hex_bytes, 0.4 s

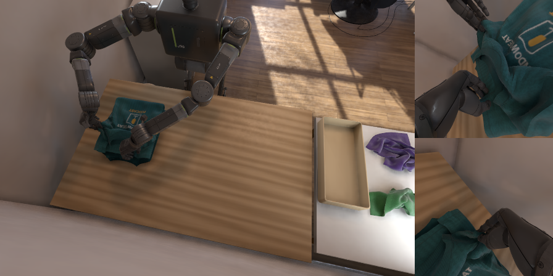R -554 943 477, 21 98 2, -97 21 -7, 0, tips 15 40 125, 23 53 126, 2 49 126, -12 47 121, -28 49 109. L -375 993 362, 4 99 -12, 100 -5 -3, 15, tips 15 -30 124, 21 -63 126, 4 -58 125, -13 -57 122, -28 -61 110. Base. Camera 1070, -1 92 40, 100 1 0

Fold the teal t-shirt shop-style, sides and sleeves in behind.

800800800800800800FFF800800800800800800800800800800800800800800800800800800800800800FFF8027C38038018627FA7FF8548027FF85F7F57FD862801800800800
